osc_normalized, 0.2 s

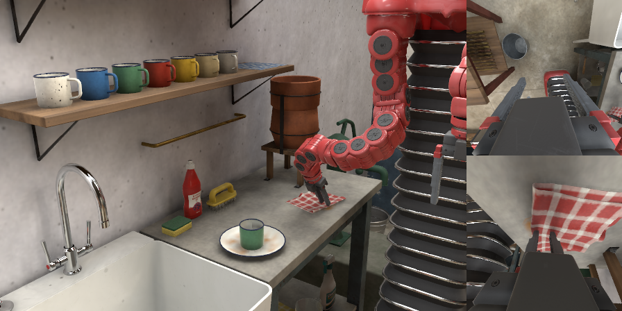R 66 -385 18, -49 12 -86, -24 -97 0, 22. L 655 169 373, 0 0 -100, 0 -100 0, 80. Camera 1536 290 735, -75 -58 -31, -60 80 -2

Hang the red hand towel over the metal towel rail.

[0.004, -0.002, -0.023, 0.000, 0.000, 0.000, 0.45, 0.000, 0.002, 0.000, 0.000, 0.000, 0.000, -1.00]
